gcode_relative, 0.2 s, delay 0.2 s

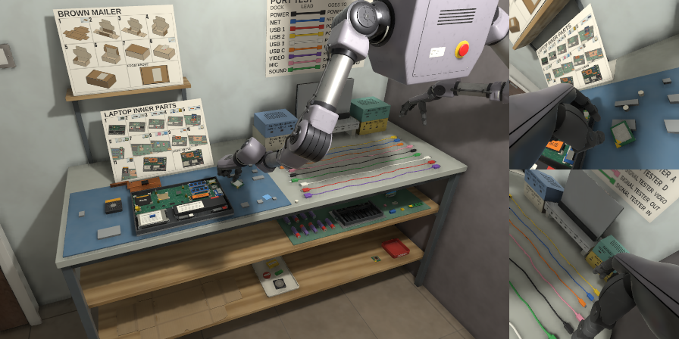R 320 -370 173, 0 0 -100, 97 25 0, 96, tips 15 -12 123, 26 105 124, 5 106 125, -16 106 122, -40 102 103. L 316 509 59, 17 -1 -98, -83 -54 -14, 8, tips 15 -30 125, 22 -63 126, 5 -44 74, -11 -40 66, -27 -38 60. Base. Camera -831 858 814, 80 -31 -52, -36 -93 0

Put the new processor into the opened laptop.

T2 G91 G1 X-1.0 Y-2.4 Z0.5 A0.0 B-0.2 C0.5 S8.0
